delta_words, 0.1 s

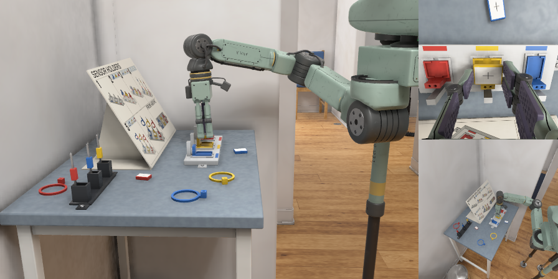R -17 304 1233, 7 100 -6, -8 -5 -100, 43. Base. Camera 369, -1 26 97, 100 2 0

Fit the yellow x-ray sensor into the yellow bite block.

R down 12 near 1 tipaway 0 close 6
